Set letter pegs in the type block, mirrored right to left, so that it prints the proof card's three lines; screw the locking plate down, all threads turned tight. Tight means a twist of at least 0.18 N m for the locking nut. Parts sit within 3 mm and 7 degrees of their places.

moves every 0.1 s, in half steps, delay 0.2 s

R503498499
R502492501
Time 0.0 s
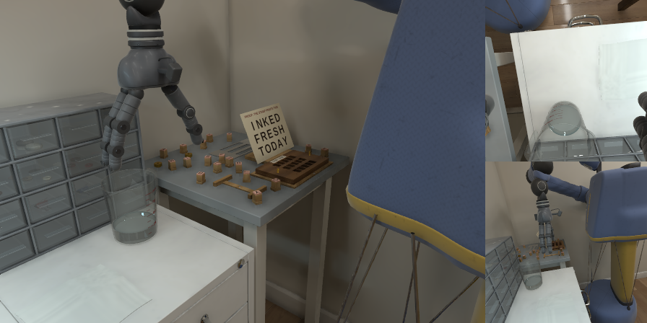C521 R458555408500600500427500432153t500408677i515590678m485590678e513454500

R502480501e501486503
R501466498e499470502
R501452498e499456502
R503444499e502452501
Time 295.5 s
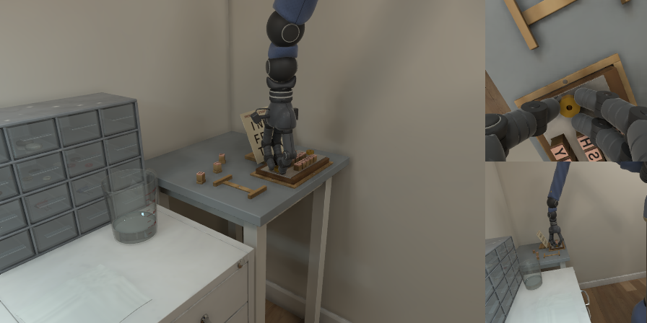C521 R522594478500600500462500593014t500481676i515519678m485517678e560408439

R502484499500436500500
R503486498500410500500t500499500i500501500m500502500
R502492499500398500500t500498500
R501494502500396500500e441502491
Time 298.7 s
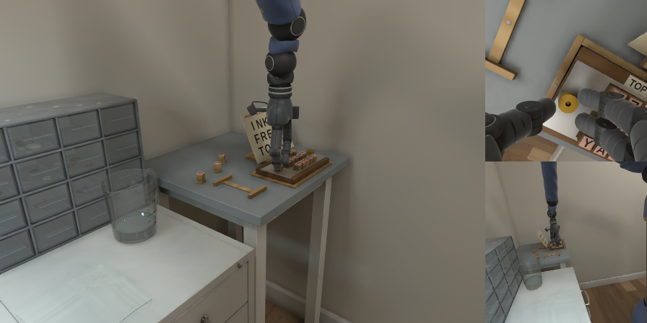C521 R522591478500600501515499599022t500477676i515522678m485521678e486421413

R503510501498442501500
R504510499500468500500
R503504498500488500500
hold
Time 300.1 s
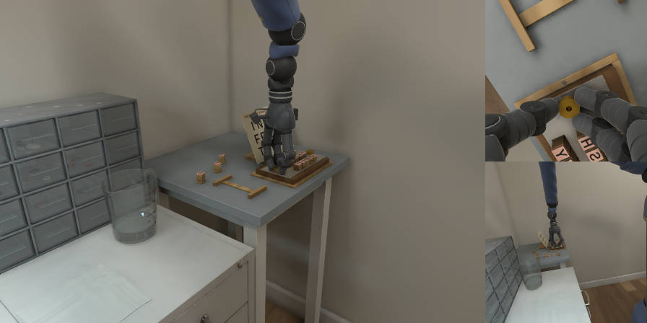C521 R522594478500600500467500595015t500481677i515518678m485518678e482427412

R500496500501594502500t500509497i500494498m500493498
R500496500501600502500t500509497i500494498m500494498e532484520
R500498500501602502500t500509496
R501496502502604499500t500510496i500493498m500492497
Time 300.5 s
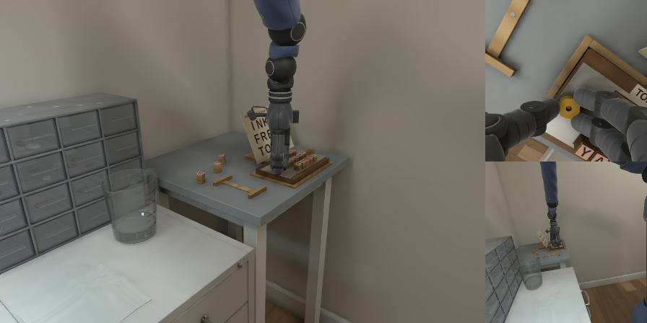C521 R521595478500600500533500594013t500482676i515517678m485517678e488422415

R501496502502604499500
R501496502501604502500
R502496503501604502500e539490522
R504496502502604499500
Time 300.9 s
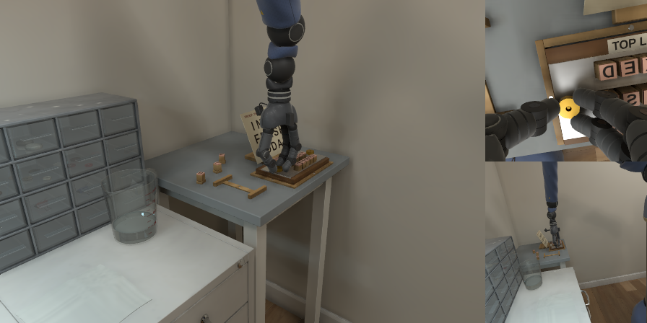C521 R521595478500600500585500553012t500482676i515516678m485516678e494418417

R504496502502602499500
R504496502503604501500
R506496501501604502500
R506496501500604500500e541496523
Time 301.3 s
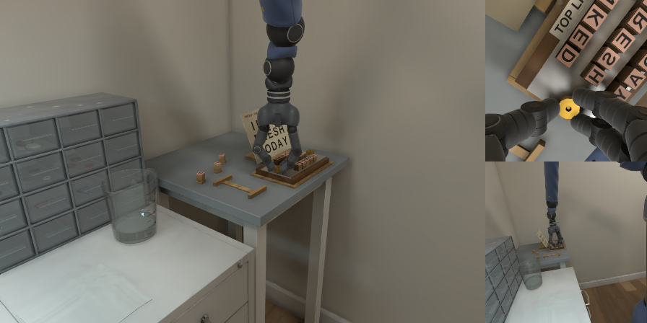C521 R521595479500600500598500479012t500482676i515516678m485516678e503413421

R506496501500604500500
R506496501502604499500
R507496500502604499500
R507496500502604499500e541502523
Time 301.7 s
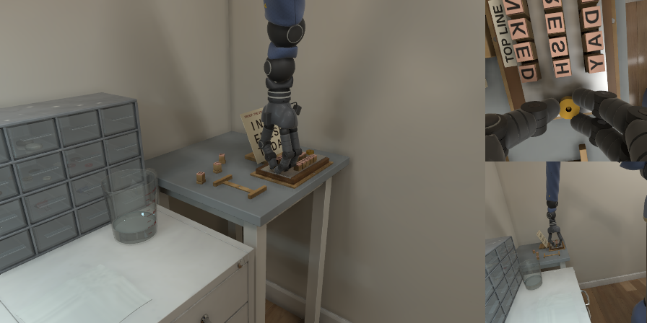C521 R521595479500600500547500412012t500482676i515516678m485516678e515409426

R506496498501602502500
R506496498501604502500
R506496498500604500500
R506496498502604499500e542508520
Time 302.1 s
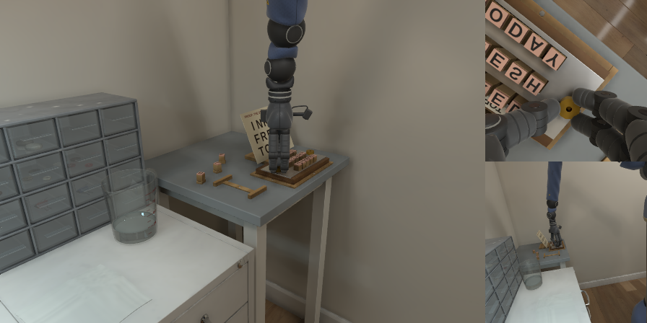C521 R522595479500600500482500402012t500482676i515516678m485516678e523407428

R505498497502604499500
R504496495500604500500
R504496495501604502500
R504498495503602501500e540512521
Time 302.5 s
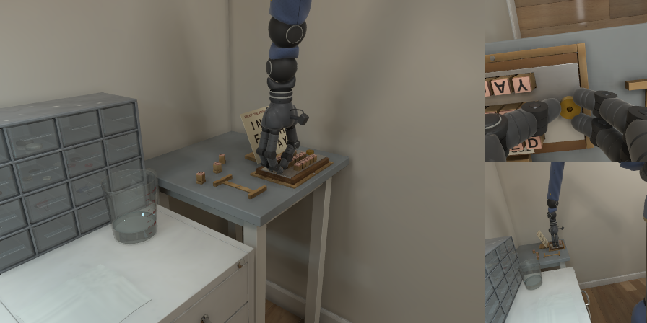C521 R522595479500600500418500442012t500483676i515517678m485517678e534406432

R502496496502604499500
R501496497500604500500
R501498497500604500500
R501498497500604500500
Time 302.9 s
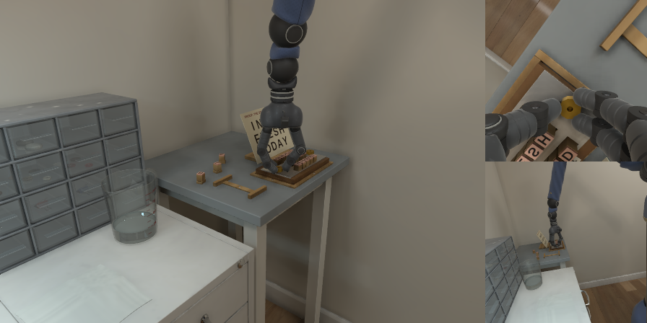C521 R522595478500600500401500516012t500483676i515517678m485517678e545406435

R501498497503604501500e540520517
R502498499503594501500
R502496499500556500500
R503498501500520500500
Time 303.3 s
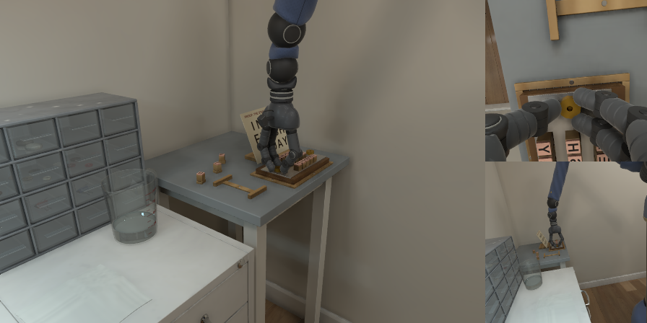C521 R522595478500600500440500580012t500483676i515517678m485517678e556408438

R503498501
hold
R502498499500500500500
hold
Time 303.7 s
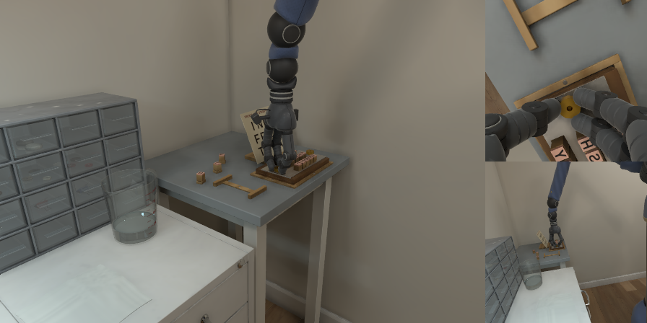C521 R522595478499600500462500593012t500483676i515517678m485517678e560409439

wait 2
Rt500507498i500494498m500493498
R503496501t500503499i500498499m500497499
R503496501502498499500t500499500i500501500m500501500
R504496499502494499500t500498500i500502500m500502500
R504490499500482500500t500497500i500503500m500503500
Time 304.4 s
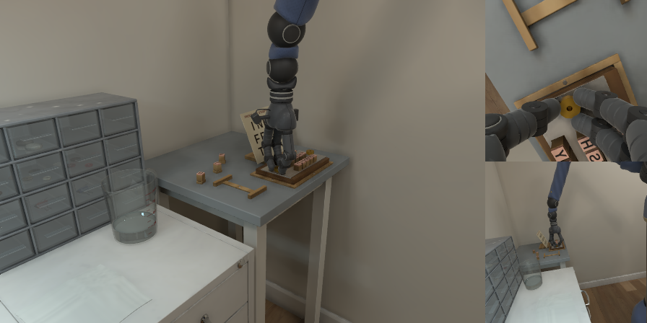C521 R522594478499600500463500593012t500482676i515517678m485517678e560409439

R502484499500464500500m500503500
R502484499500434500500
R502488499499410498500
R501492502499398498500t500499500
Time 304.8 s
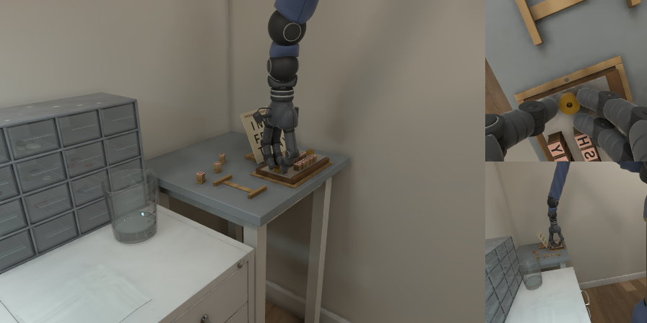C521 R522593478500600500451500587019t500479676i515521678m485520678e559407438

R501496502498396501500i500501500e440502489
R500496500498396501500t500499500m500501500
R500496500500396500500t500499500
R500496500500398500500
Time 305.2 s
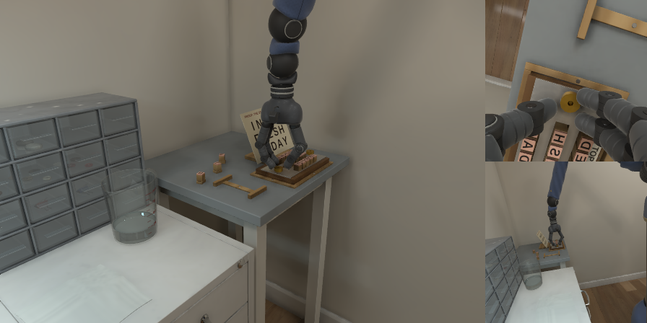C521 R523592478500600500406500534020t500478676i515521678m485521678e549404434

R501498502500398500500
R501498502499398498500
R500498500499396498500e441516491
R498496501498396501500
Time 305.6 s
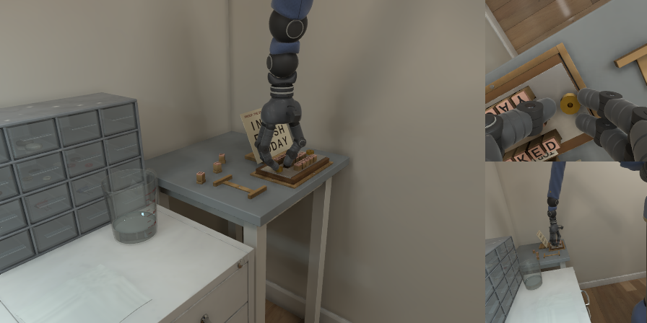C521 R523592479500600500409500459022t500477676i515522678m485522678e538403431

R498496501498396501500
R500496500500396500500e446520490
R499498498500396500500
R499498498500396500500
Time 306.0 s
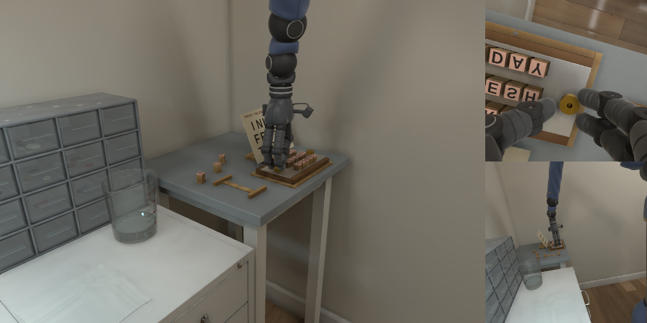C521 R522592479500600499463500407022t500477676i515522678m485522678e526404428

R499498498498396501500
R501496497498398501500e451526491
R501496497500398500500
R499498496500398500500
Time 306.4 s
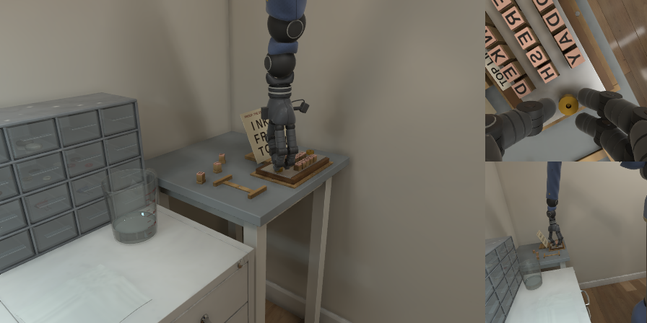C521 R521592479500600500547500412022t500477676i515522678m485522678e513408423

R499498496500396500500
R502496496500396500500
R502496496497396499500e456532491
R502498496497396499500
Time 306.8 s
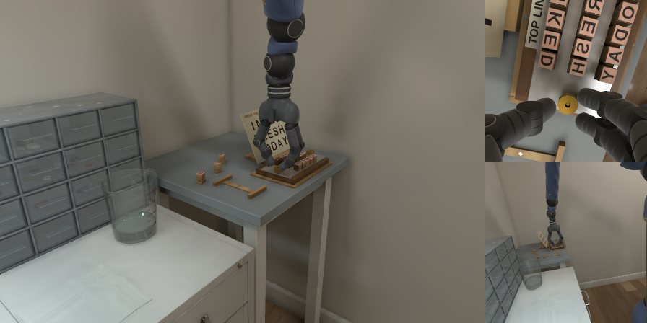C521 R521592479500600500592500460022t500477676i515522678m485522678e505410420

R503498498500398500500
R503498498500396500500
R505496497498396501500e462536494
R505496497497396499500
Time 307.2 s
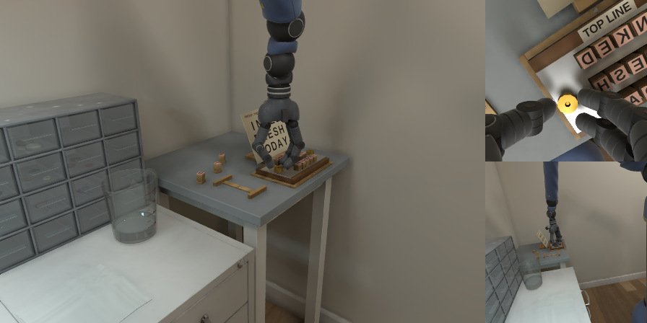C521 R521592478501600500594499535022t500477676i515522678m485522678e496414417

R505498497498398501500
R503498498498396501500
R506498498500398500500
R504500499500402500500e469542497
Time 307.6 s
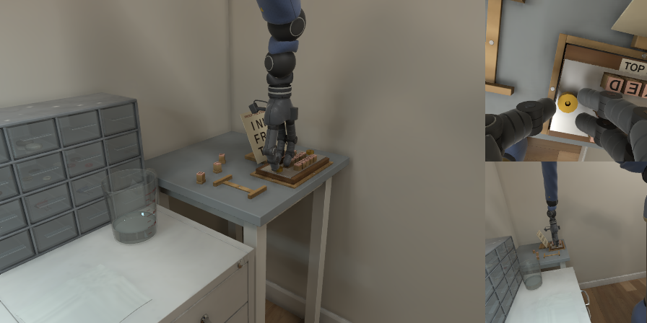C521 R521592478500600500542500591022t500477676i515522678m485522678e488420414

R504506499500420500500
R504510499500442500500
R504510499498468501500
R504506499
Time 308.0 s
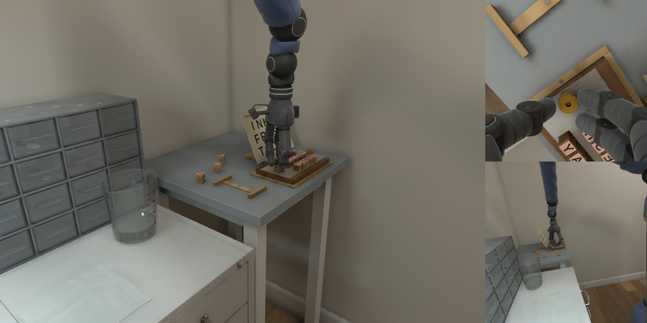C521 R522593478500600501474499597022t500477676i515522678m485522678e481427411

R503500498500498500500
hold
hold
hold
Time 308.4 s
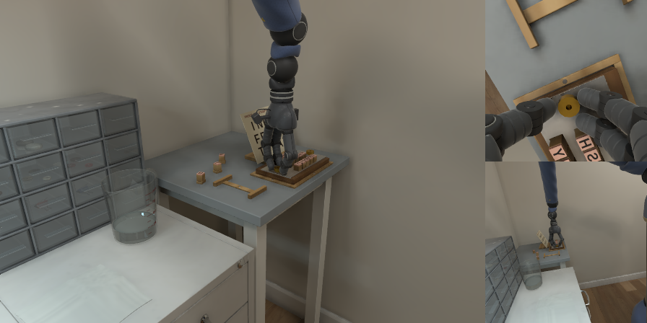C521 R522595478500600500460500592022t500477676i515522678m485522678e481429412

R503498501t500504500i500495500m500495500
R503500501499502498500
R502498499499510498500t500504500i500495500m500495500
R502498499500520500500t500501500i500499500m500499500
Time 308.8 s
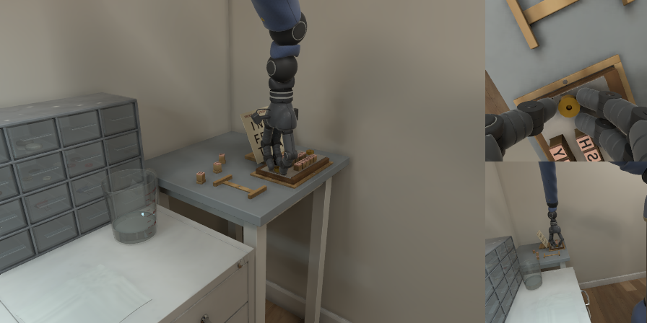C521 R522595478500600500461500592016t500480676i515519678m485518678e481429412

R502498499501542502500t500504499i500497499m500498499
R502498499501564502500t500508497i500494498m500495498
R502498499500584500500t500510496i500492497m500493497e527488518
R500498500500598500500
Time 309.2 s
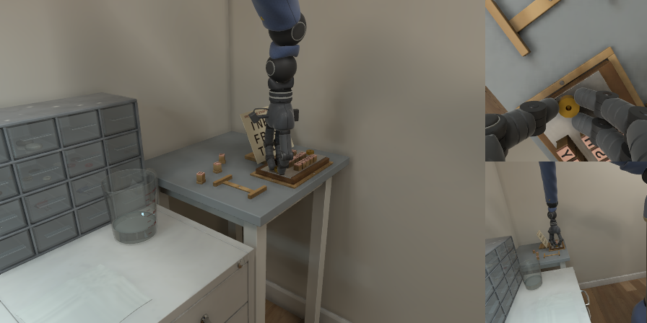C521 R522595478500600500483500599014t500481677i515518678m485517678e482427413

R500498500501602502500t500510496i500492497m500493498
R500498500503604501500m500494498
R501496502502604499500e534486518
R501496502500604500500
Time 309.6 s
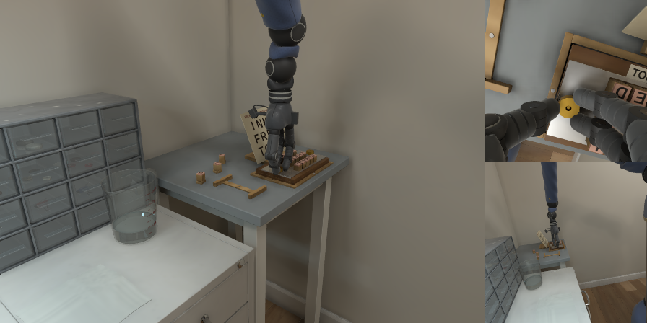C521 R521595478500600500551501586012t500482676i515517678m485515677e489422416

R501498502501604502500
R502498503503604501500
R504496502503604501500e538490521
R504498502500604500500
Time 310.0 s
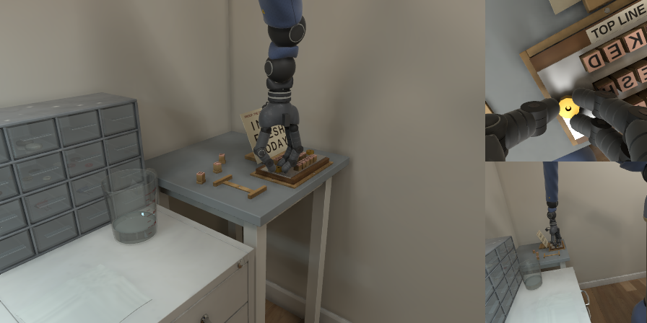C521 R521595478499600500597501525012t500482676i515516677m485515677e497416419

R504498502500604500500
R505496504502604499500
R507498503502604499500e540496521
R507498503503604501500
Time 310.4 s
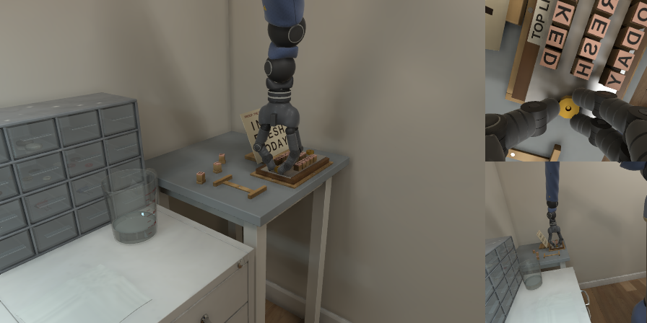C521 R521595479500600500587500451012t500482676i515516677m485515677e506412422

R507496503503604501500
R507496500500602500500e540500521
R507498500500604500500
R507498500502604499500
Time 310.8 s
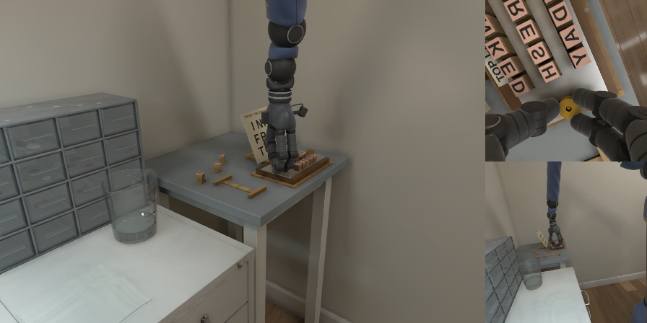C521 R521595479499600500518500402012t500482676i515516677m485516677e518408426

R509496499502604499500
R508496497500604500500
R508498497500604500500e543508522
R506498498502602499500e540508521
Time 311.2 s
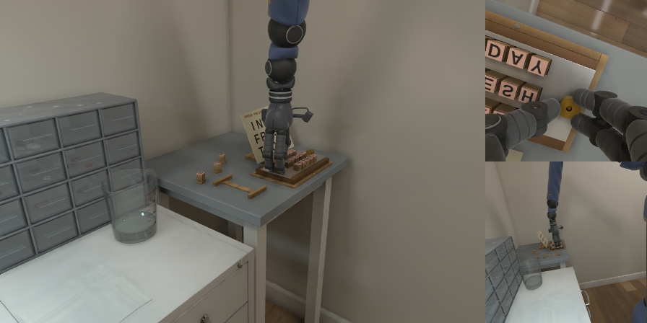C521 R522595479500600500444500417012t500483676i515516677m485517678e529406430

R505498497502602499500
R505498497501604502500
R505498497501604502500e545514521
R504498495502604499500
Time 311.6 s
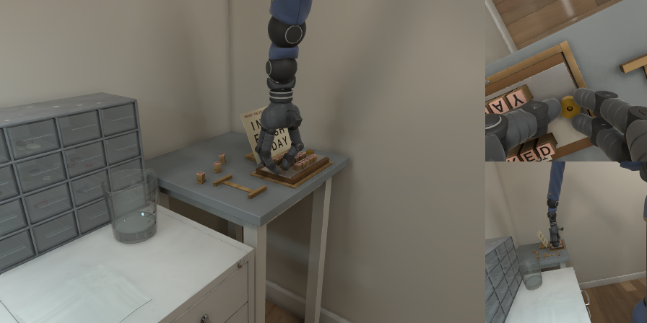C521 R522595479500600500405500469012t500483676i515517678m485517678e537406433

R502498496502604499500
R501498497500604500500m500491497
R502498499500604500500
R502498499500604500500e542522520
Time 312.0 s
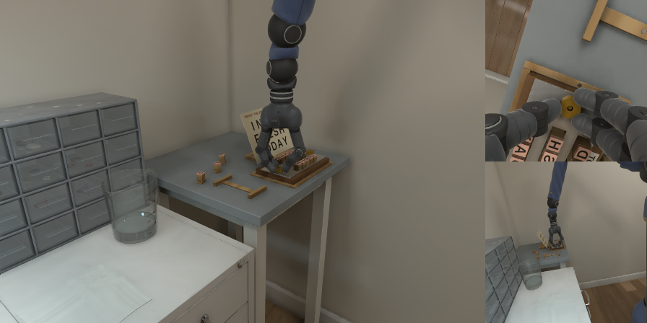C521 R522595478500600500410500544012t500483675i515517678m485517678e548406436

R502498499502592499500
R502498499502554499500
hold
hold
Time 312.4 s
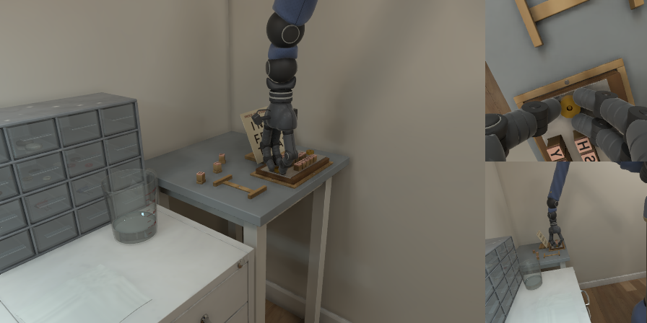C521 R522595478500600500459501591012t500483676i515517677m485517678e558409439

R501496497500500500500
hold
R502498499
hold
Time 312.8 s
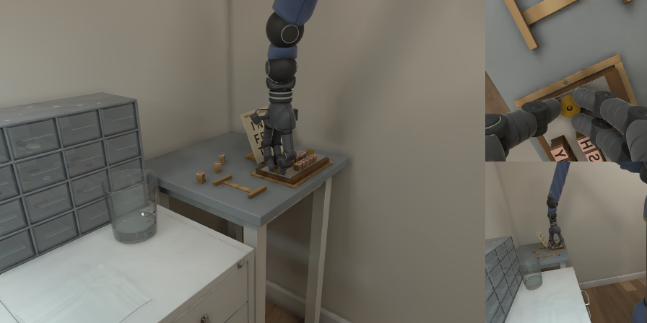C521 R522595478500600500462501593012t500483676i515517678m485517678e559409439

hold
Rt500504499i500496499m500496499
R504498499t500499500i500499500m500499500
Rt500499500i500501500m500501500
Rt500498500i500503500m500503500
R503498501t500498500
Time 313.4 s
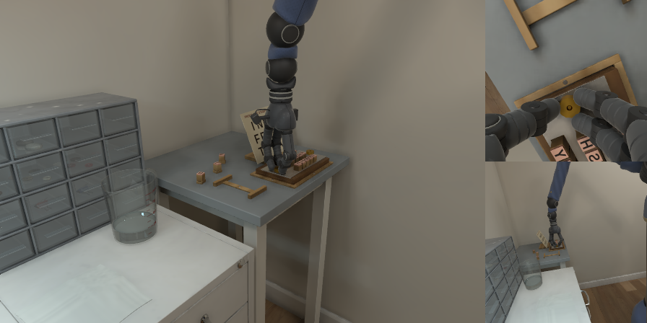C521 R522595478500600499462501593015t500481676i515518678m485518678e559409439

hold
hold
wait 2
R501498497500498500500
R501494497500490500500
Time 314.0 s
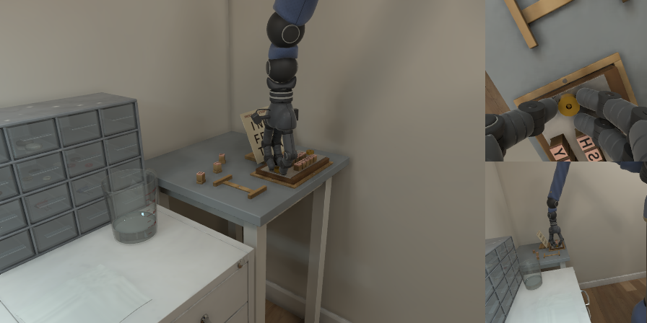C521 R522595478500600500462501592018t500479676i515520678m485520678e559409439

R502488499500476500500
R502484499500450500500
R503486501500420500500
R503490501500402500500t500499500m500501500
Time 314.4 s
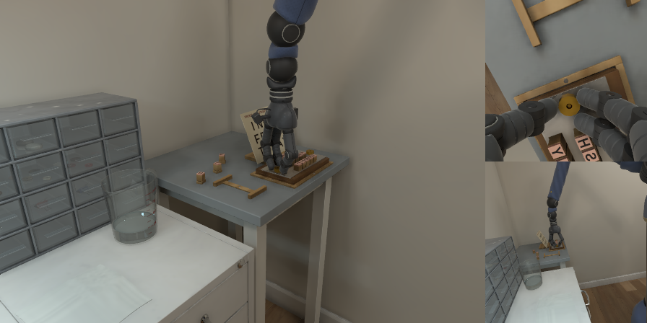C521 R522594478500600499454500589019t500479676i515521678m485520678e558408438

R503494501500398500500t500498500i500501500
R500496500499396498500m500501500e437502489
R500496500499396498500m500501500
R501498502500396500500
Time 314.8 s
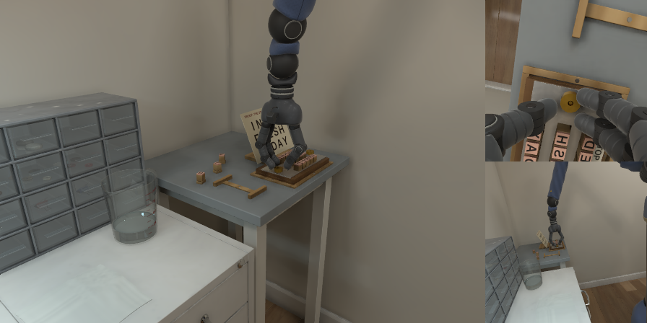C521 R523592478500600500409500541020t500479676i515521678m485520678e550405435

R501498502498396501500
R501496502498394501500e441512491
R500496500500396500500
R498498501500396500500
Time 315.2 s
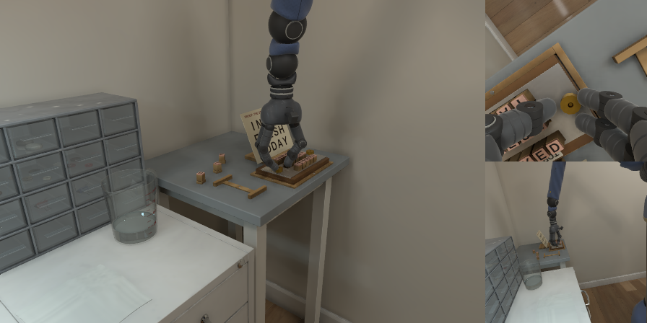C521 R522592479500600500410500457022t500478676i515522678m485521678e535404431

R498502501500406500500
R500506500500426500500
R502510499500450500500
R502510499500476500500
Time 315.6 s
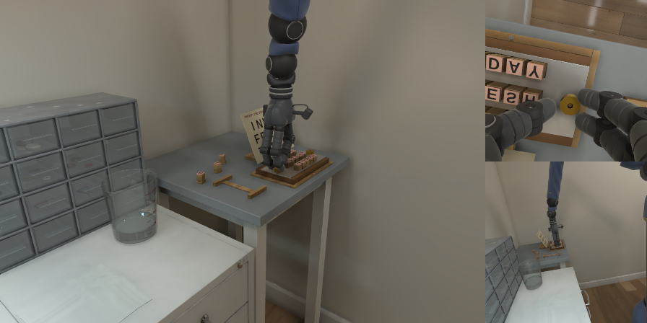C521 R522592479500600500454500411022t500478676i515522678m485521678e527405428

R503506498500492500500
Rt500499501
hold
R502498499
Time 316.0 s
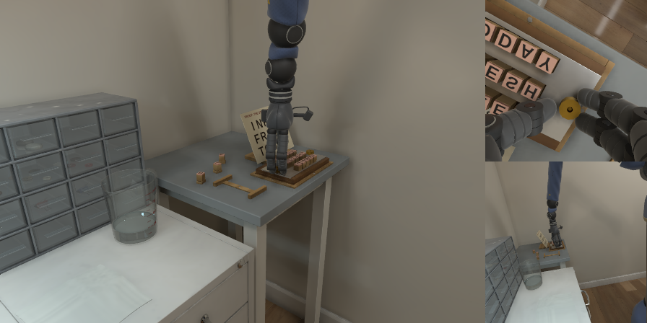C521 R522595479500600500477500403022t500478676i515521678m485521678e524407429

hold
Rt500505500i500496500m500495500
R499498498498502501500
R496498498498506501500t500505500i500496500m500499500
R499498498500512500500t500503500i500496500m500501500
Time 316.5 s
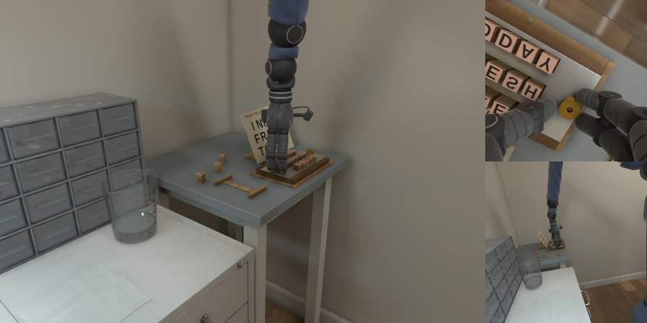C521 R522595479500600500477500403018t500479677i515520678m485520678e524407428

R502498499500530500500t500504498i500497499m500496498
R503498498500554500500t500509496i500494497m500491497e519510514
R503498498501570502500t500511495i500493497m500490497
R502498496501576502500t500508497i500495498m500493498
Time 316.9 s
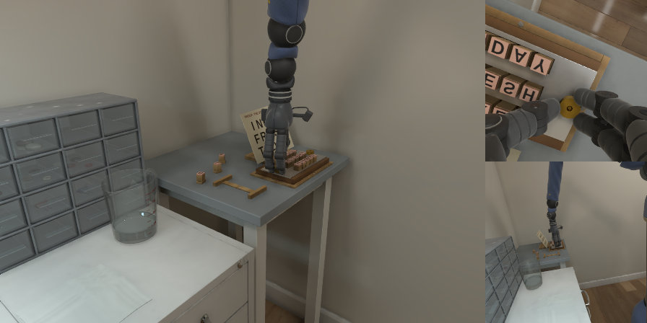C521 R522595479500600500461500408013t500482676i515517678m485519678e526407429

R501498497501576502500t500509496i500495498m500491497
R501498497500576500500t500510496i500495498m500488496
R502498499500576500500t500511495m500486495
R502500499500576500500e528514517
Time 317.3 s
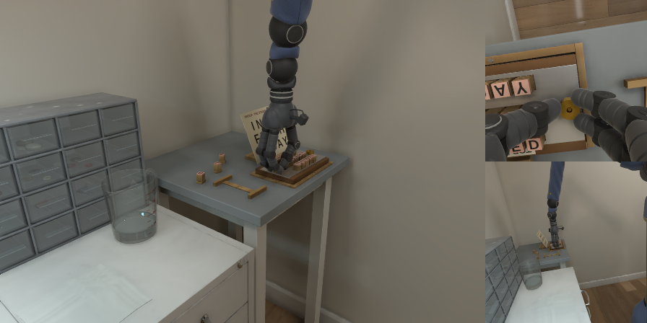C521 R522594479500600500418500442011t500484675i515514676m485520678e533406431

R501502497500576500500t500509497m500490497
R501502497502576499500t500504499i500500501m500493498
R501502497502576499500t500500501i500503502m500496499
R501504497500576500500
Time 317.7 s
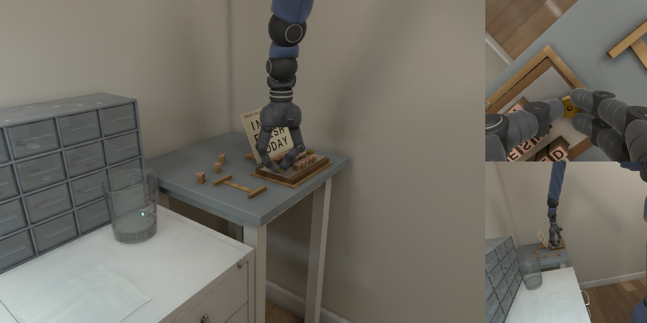C521 R522594479500600500400500495007t500486675i515513676m485517678e541406434

R501504497501576502500
R502504499503576501500e527520518
R503504501502576499500i500504501m500494498
R502504499500576500500t500503499i500502501
